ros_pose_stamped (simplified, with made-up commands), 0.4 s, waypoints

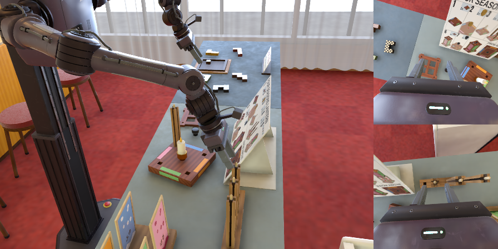R 700 -231 1042, 41 2 -91, 5 -100 0, 45. L 473 322 1135, 49 12 -87, 24 -97 0, 58. Base. Camera 828 -1044 1694, -25 80 -54, 96 27 -6
right_pose: {position: {x: 0.6999, y: -0.2310, z: 1.0421}, orientation: {x: -0.977, y: -0.025, z: -0.209, w: 0.004}}
right_gripper: {position: 0.0455}
left_pose: {position: {x: 0.4731, y: 0.3221, z: 1.1346}, orientation: {x: -0.959, y: -0.115, z: -0.257, w: 0.030}}
left_gripper: {position: 0.0576}
base: {forward: 0.0000, left: 0.0000, turn_left: 0.000}

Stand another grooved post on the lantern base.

right_pose: {position: {x: 0.7252, y: -0.2295, z: 0.9848}, orientation: {x: -0.978, y: -0.028, z: -0.208, w: 0.007}}
left_pose: {position: {x: 0.4732, y: 0.3223, z: 1.1343}, orientation: {x: -0.959, y: -0.115, z: -0.257, w: 0.030}}
